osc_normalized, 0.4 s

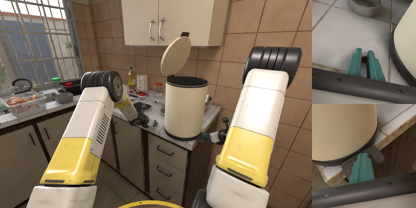R 606 -402 32, 80 21 -56, 25 -97 0, 0. L 806 -123 19, 61 -54 -58, -66 -75 0, 13. Camera -45 -14 547, 91 -12 -40, -14 -99 0

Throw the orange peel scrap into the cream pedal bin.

[0.000, 0.000, 0.000, 0.000, 0.000, 0.000, 1.00, -0.001, -0.003, 0.002, 0.000, 0.000, 0.000, 0.85]
